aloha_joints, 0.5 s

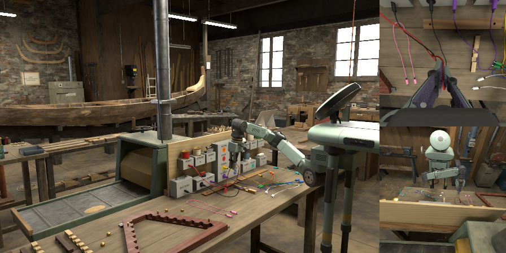R joints 26 111 -64 103 111 -104 85, 616 236 194, 12 6 -99, 0 -100 -6, 2. Torso joints 588. Base. Camera -392 1554 698, 71 -68 -16, -70 -72 -2
[0.447, 1.936, -1.121, 1.801, 1.935, -1.819, 1.489, 0.02, 0.588, 0.000, 0.000, 0.000]

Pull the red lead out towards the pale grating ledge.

[0.483, 1.860, -1.171, 2.063, 1.950, -1.736, 1.675, 0.00, 0.588, 0.000, 0.000, 0.000]
